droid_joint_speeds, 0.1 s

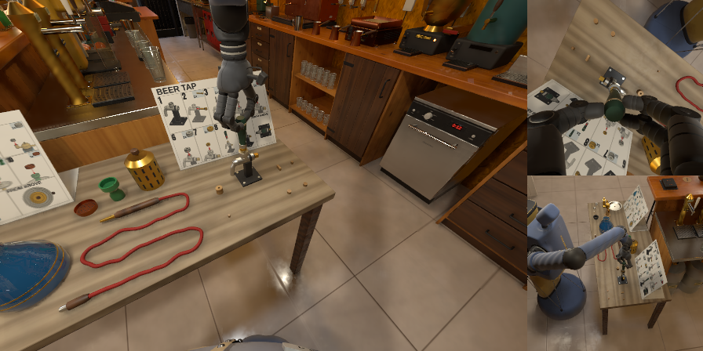R joints 132 11 -113 105 -65 36 32, 663 90 227, 0 0 -100, -88 48 0, 22, tips 0 -26 158, 15 19 160, -15 18 160. Torso joints 483. Head 2 45. Camera 137 1 541, 71 3 -71, 4 -100 0

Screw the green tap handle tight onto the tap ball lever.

[-0.14, 0.04, 0.19, -0.03, -0.22, -0.06, 1.67, 0.95, 0.000, 0.000, 0.000, 0.000, 0.000, 0.000, 0.000, 0.000, 0.000, -0.001, 0.00, 0.00]
